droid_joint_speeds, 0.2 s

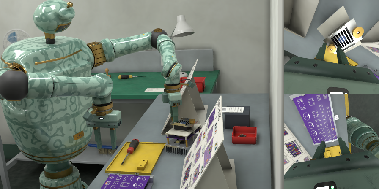R joints 112 36 -110 115 -110 90 -60, 421 -141 174, -1 -1 -100, -95 -32 1, 42. L joints 110 57 -117 113 116 -87 122, 436 287 128, -1 1 -100, 68 -73 -1, 35. Torso joints 334. Base. Camera 1336 -1172 754, -56 78 -29, 82 56 -8

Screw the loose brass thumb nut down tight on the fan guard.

[0.00, 0.00, 0.00, 0.00, 0.00, 0.00, 0.00, 0.62, 0.13, -0.03, -0.16, 0.01, 0.02, 0.10, 1.52, 0.69, 0.000, 0.000, 0.000, 0.00]
